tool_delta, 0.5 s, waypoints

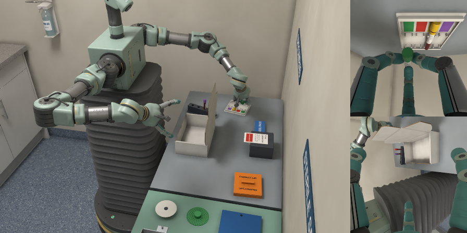R -72 851 1200, 52 57 63, -61 77 -19, 142, tips 0 -82 147, 71 41 147, -71 41 147. L 344 1104 1694, 24 84 48, -96 27 1, 17, tips 0 12 145, 12 -9 143, -20 -11 146. Base. Camera 1191, -2 58 82, 100 4 0

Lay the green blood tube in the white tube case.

R500500500t500500500i500500500 L521514548503496501485t500494497i495506497m500500500 B500500500
